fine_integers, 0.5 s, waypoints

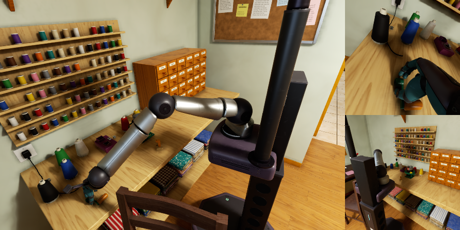R 589 478 16, 11 22 -97, 91 -42 1, 35, tips 15 22 125, 24 71 125, 6 72 125, -10 40 66, -21 39 60. Base. Camera -26 719 708, 44 -75 -49, -88 -47 -7
58935,47836,1635,-25268,-16148,-3167,3479,1462,2180,12458,2383,7149,12497,628,7170,12467,-981,3997,6603,-2138,3916,5956,0,0,0

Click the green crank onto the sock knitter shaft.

58848,47854,1431,-25195,-16250,-3014,416,1481,3244,12467,2386,6194,12581,641,6440,12543,-987,3996,6609,-2060,3933,5900,-62,21,1
